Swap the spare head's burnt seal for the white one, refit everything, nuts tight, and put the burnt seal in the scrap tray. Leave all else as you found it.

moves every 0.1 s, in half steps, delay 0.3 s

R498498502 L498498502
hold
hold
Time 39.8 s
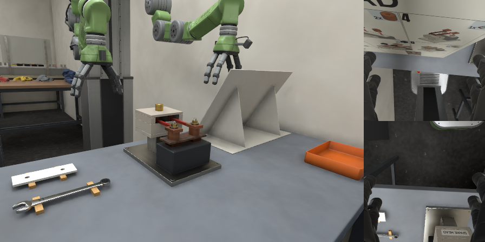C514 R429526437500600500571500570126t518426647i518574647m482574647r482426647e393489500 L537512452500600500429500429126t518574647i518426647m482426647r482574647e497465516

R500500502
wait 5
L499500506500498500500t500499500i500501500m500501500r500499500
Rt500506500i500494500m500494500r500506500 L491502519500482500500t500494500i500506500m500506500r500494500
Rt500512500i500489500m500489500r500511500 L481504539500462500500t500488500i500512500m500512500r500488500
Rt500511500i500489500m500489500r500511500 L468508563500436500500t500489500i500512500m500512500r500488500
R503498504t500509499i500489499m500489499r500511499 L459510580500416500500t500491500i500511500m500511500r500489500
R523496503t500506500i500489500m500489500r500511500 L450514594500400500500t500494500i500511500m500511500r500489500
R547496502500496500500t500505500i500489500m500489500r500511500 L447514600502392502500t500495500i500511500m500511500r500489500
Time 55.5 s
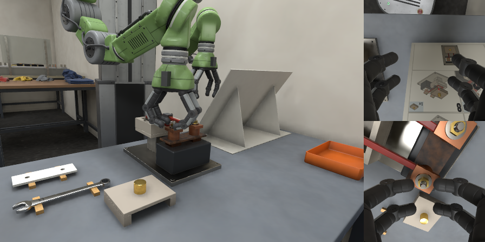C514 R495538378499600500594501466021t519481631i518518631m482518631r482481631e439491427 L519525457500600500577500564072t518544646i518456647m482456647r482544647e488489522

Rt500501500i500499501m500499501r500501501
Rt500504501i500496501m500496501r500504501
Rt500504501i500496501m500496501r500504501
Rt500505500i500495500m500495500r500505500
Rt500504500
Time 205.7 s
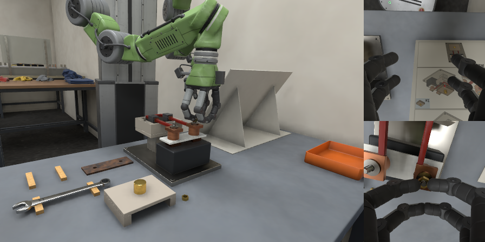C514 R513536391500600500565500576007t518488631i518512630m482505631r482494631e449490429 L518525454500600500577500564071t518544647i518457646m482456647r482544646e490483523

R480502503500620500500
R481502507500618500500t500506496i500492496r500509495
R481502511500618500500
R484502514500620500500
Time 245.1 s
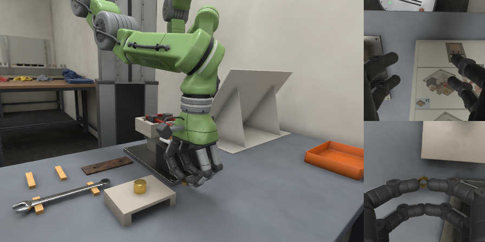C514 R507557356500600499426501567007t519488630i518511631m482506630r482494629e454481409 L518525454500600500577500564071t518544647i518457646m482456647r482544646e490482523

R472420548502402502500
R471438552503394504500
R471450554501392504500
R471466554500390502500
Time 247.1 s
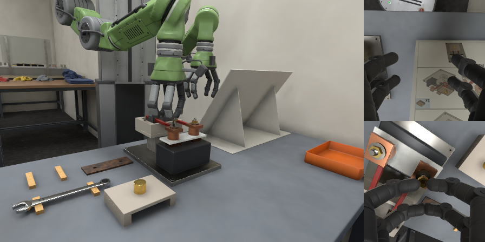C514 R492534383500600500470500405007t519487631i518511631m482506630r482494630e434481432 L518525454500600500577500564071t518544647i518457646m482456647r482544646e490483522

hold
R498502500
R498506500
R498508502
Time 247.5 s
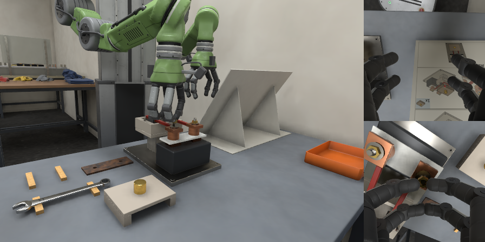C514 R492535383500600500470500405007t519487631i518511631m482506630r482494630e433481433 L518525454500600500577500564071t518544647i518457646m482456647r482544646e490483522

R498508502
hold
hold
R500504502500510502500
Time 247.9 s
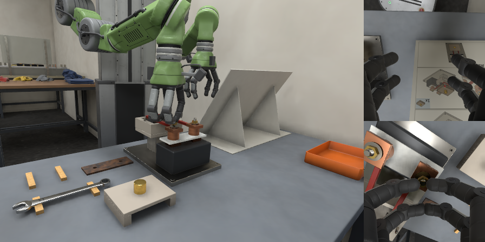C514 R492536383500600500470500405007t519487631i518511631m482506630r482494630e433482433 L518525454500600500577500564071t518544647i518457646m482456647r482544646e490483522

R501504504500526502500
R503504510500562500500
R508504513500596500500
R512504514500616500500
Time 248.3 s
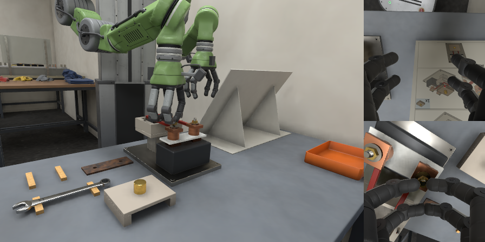C514 R492536384500600500465500406007t519487631i518511631m482506630r482494630e433482433 L518525454500600500577500564071t518544647i518457646m482456647r482544646e490483522

R514504512502622500500
R517504508502622500500
R519504503502622500500
R518504500500622500500
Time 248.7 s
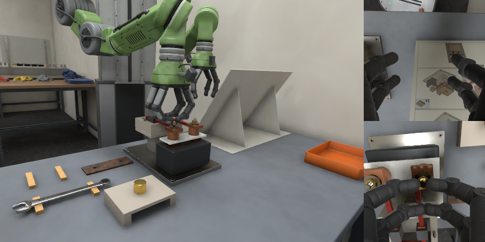C514 R494536386500600499414500448007t519487631i518511631m482506630r482494630e434484433 L518525454500600500577500564071t518544647i518457646m482456647r482544646e490483522

R518504496502622500500
R515504492502622500500
R512504488502620500500
R510504486500620500500
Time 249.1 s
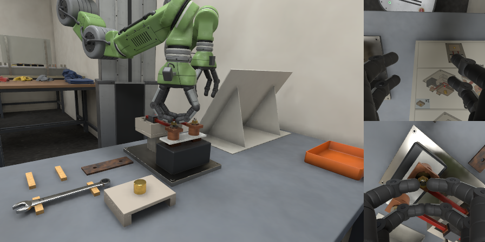C514 R498536387500600499405501532007t519487631i518511631m482506630r482494630e436487432 L518525454500600500577500564071t518544647i518457646m482456647r482544646e490483523

R508504485500622500500
R503504481502622500500
R500502482502622498500
R496502482500622498500
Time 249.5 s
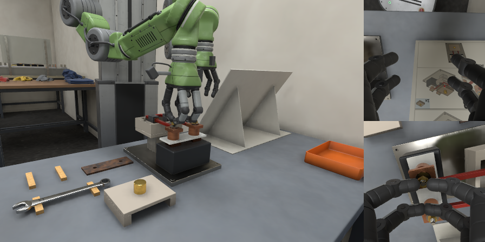C514 R501536384500600499461501592007t519487631i518511631m482506630r482494630e440489430 L518525454500600500577500564071t518544647i518457646m482456647r482544646e490483523

R492504483500620500500
R488504486500620500500
R484502488500622500500
R483502492500622500500
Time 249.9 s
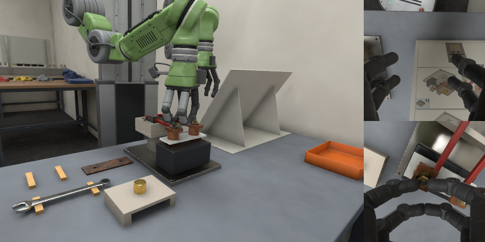C514 R501536380500600500545500589007t519488631i518511631m482506630r482494630e442490427 L518525454500600500577500564071t518544647i518457646m482456647r482544646e490483522

R481502495500622500500
R480502499500622498500
R480502503500622498500
R481502507500622500500
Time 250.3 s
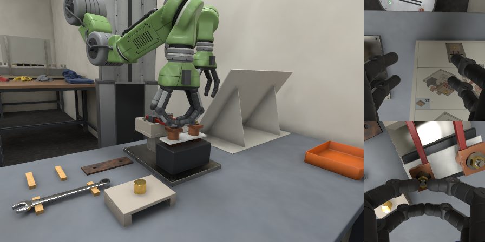C514 R498536378500600500597500525007t519487631i518511631m482506630r482494630e441492426 L518525454500600500577500564071t518544647i518457646m482456647r482544646e490483522

R483502510500614502500
R489502508500574500500
R495502505500530500500
R498502502
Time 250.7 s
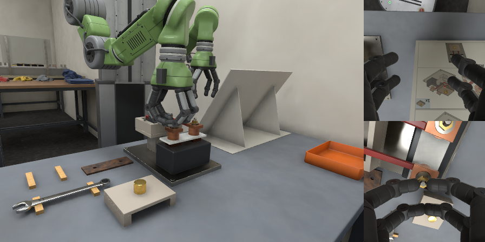C514 R494536378500600500582500443007t519487631i518511631m482506630r482494630e439495427 L518525454500600500577500564071t518544647i518457646m482456647r482544646e490483522

hold
Rt500505497i500493496m500495497r500505497
Rt500502499i500497499m500498499r500502499
Rt500499500i500501500m500501500r500499500
Rt500498500
Rt500497500i500503500m500502500r500498500
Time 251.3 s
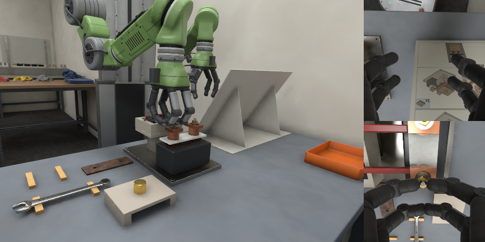C514 R493536379500600500568500426007t519487631i518511631m482506630r482494630e438496428 L518525454500600500577500564071t518544647i518457646m482456647r482544646e490483522

Rt500497500i500503500m500502499r500498499
Rt500495500i500507500m500507500r500493500
Rt500497500i500505500m500509500r500491500
Rt500499500m500508501r500492501
hold
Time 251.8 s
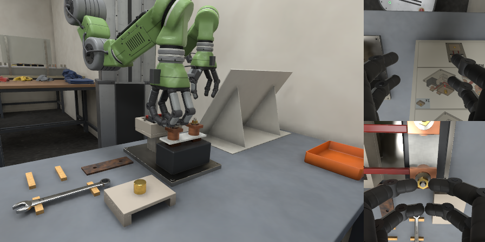C514 R493537379500600500567500426013t519484631i518513631m482508630r482491629e438496428 L518525454500600500577500564071t518544647i518457646m482456647r482544646e490483522

R498500500500496500500
R502500500500472500500
R506500497500442500500
R510498497500412500500
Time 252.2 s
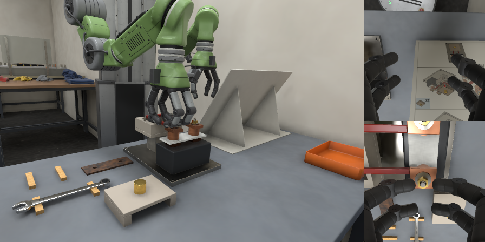C514 R493536379500600500568500426019t519482631i518518631m482517630r482483630e438496428 L518525454500600500577500564071t518544647i518457646m482456647r482544646e490483522

R512498496498394500500
R514498498498386500500
R516500502500384500500
R517498506500384500500
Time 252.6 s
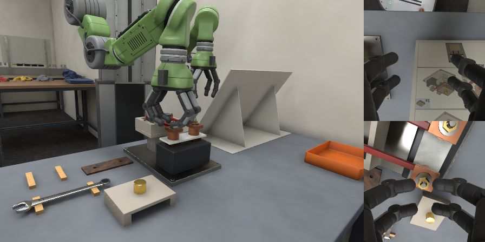C514 R495536378500600500594500465019t519482631i518518631m482517630r482483630e439495427 L518525454500600500577500564071t518544647i518457646m482456647r482544646e490483522

R516498510500384500500
R512498512500384500500
R508500515500386500500
R506500517500386500500
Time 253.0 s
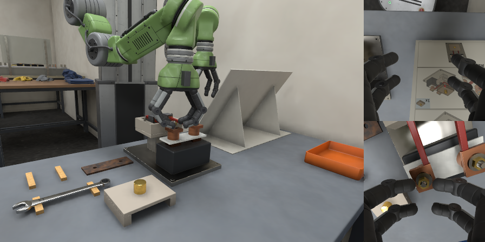C514 R499537378500600500589500545019t519482631i518518631m482517630r482483630e441492426 L518525454500600500577500564071t518544647i518457646m482456647r482544646e490483522

R504498518500384500500
R500498518500384500500
R497498519500384500500
R493500519500384500500
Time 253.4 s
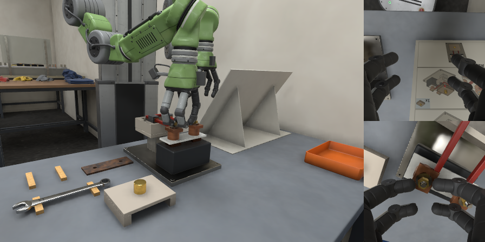C514 R501537381500600500527500596019t519482631i518518631m482517630r482483630e442491427 L518525454500600500577500564071t518544647i518457646m482456647r482544646e490483522

R490500517500384500500
R488498514500384500500
R484498512500384500500
R481498509500384500500
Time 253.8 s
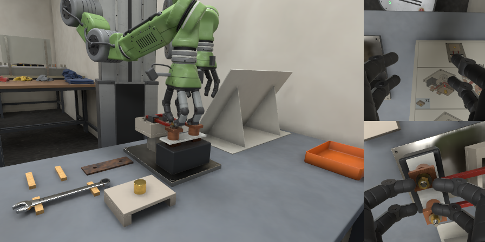C514 R500537385500600500447500585019t519482631i518518631m482517630r482483630e440489430 L518525454500600500577500564071t518544647i518457646m482456647r482544646e490483522

R480500505500386500500
R482500500500386500500
R482500499500384500500
R483498494500384500500
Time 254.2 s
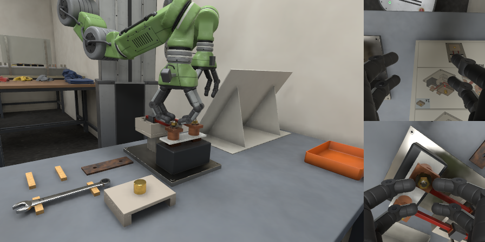C514 R497536387500600500402500518019t519482631i518518631m482517630r482483630e437488432 L518525454500600500577500564071t518544647i518457646m482456647r482544646e490483522

R483498492500384500500
R486498488500384500500
R490500489500392500500
R493500493500430500500
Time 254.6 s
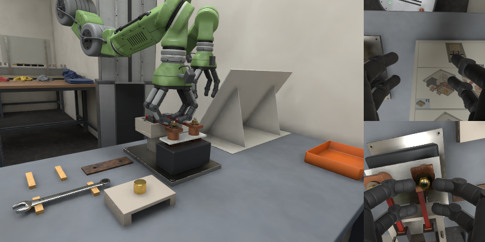C514 R494536386500600500420500440019t519482631i518518631m482517630r482483630e434485433 L518525454500600500577500564071t518544647i518457646m482456647r482544646e490483522

hold
hold
hold
Rt500506500i500495500m500495500r500505500
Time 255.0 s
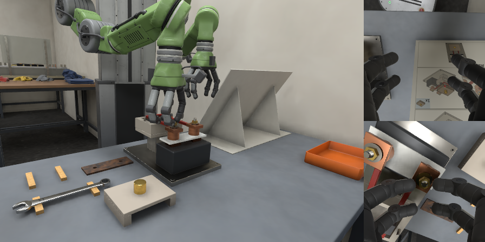C514 R492537384500600500470500405019t519482631i518518631m482517630r482483630e433483433 L518525454500600500577500564071t518544647i518457646m482456647r482544646e490483522

hold
Rt500506500i500495500m500495500
Rt500504500i500495500m500495500r500505500
Rt500499499i500498499m500499499r500501499
Rt500501498i500495497m500496498r500504498
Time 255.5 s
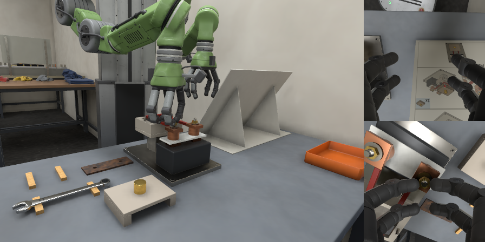C514 R492537384500600500469500405011t519487631i518514631m482513630r482486630e433483433 L518525454500600500577500564071t518544647i518457646m482456647r482544646e490483522

R498500502500504500500
R501500504500514500500t500503498i500494497m500496498r500504498
R503500508500542500500t500503499i500495498
R506500511500580500500
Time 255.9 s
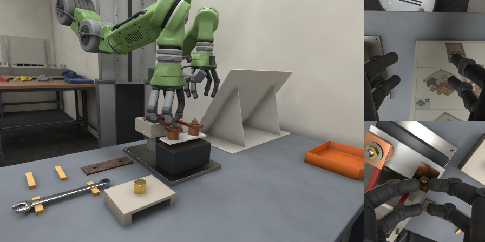C514 R492536384500600500469500405008t519488630i518512630m482510629r482490629e433483433 L518525454500600500577500564071t518544647i518457646m482456647r482544646e490483522

R510500515500608500500r500501500
R514500512500618500500
R516502510500620500500
R517502506500620500500
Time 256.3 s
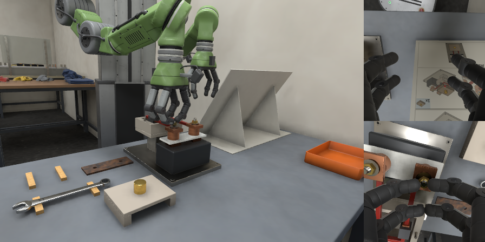C514 R493536385500600500434500424008t519488630i518512630m482507628r482492628e434484433 L518525454500600500577500564071t518544647i518457646m482456647r482544646e490483522

R518502501500620500500
R518502498502620500500
R515502494502620500500
R513502490500620500500
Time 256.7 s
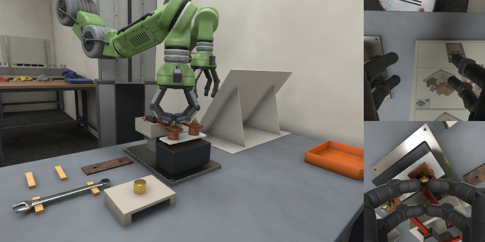C514 R496536387500600499400500500008t519488630i518512630m482507628r482493628e435487433 L518525454500600500577500564071t518544647i518457646m482456647r482544646e490483522

R511502488500620500500
R508502485500620500500
R504502483500620498500
R500500484500620498500
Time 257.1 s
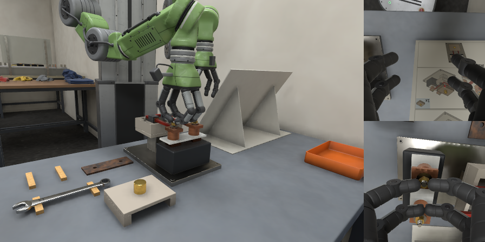C514 R500536385500600500435500576008t519488630i518512630m482507628r482493628e439489431 L518525454500600500577500564071t518544647i518457646m482456647r482544646e490483523

R496502482500620500500
R492502483500620500500
R488502486500620500500
R486502488500620498500
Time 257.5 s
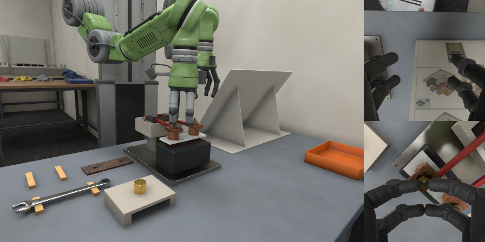C514 R501536382500600500515500599008t519488630i518512630m482507628r482493628e441490428 L518525454500600500577500564071t518544647i518457646m482456647r482544646e490483522

R483502492500620498500
R481502495500620500500
R480502499500620500500
R480502503500620500500
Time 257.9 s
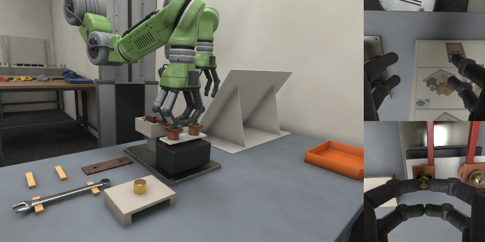C514 R499536378500600500584500554008t519488630i518512630m482507628r482493628e442492426 L518525454500600500577500564071t518544647i518457646m482456647r482544646e490483522

R481502507500620500500
R481502511500620500500
R485502510500596500500
R493502507500550500500
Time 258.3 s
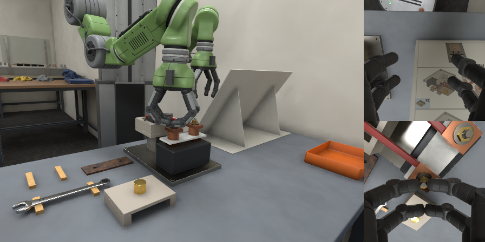C514 R495537378500600500596500472008t519488630i518512630m482507628r482493628e440494427 L518525454500600500577500564071t518544647i518457646m482456647r482544646e490483522

hold
hold
hold
Rt500501500i500497499
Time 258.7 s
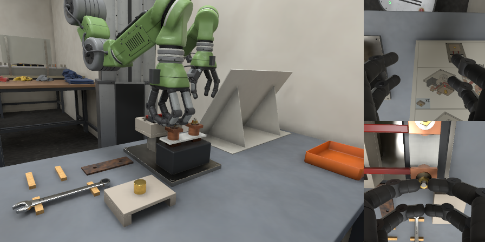C514 R493537379500600500567500426008t519488630i518512630m482507628r482493628e438496428 L518525454500600500577500564071t518544647i518457646m482456647r482544646e490483522

Rt500501500i500499500m500499500
Rt500499500i500501500m500501500r500499500
Rt500498500i500502500m500502500r500498500
Rt500497500i500503500m500503500r500497500
Rt500496500i500504500m500504500r500496500
Rt500496500i500505500m500507501r500493501
Ri500503501m500507502r500493502
Rt500499501
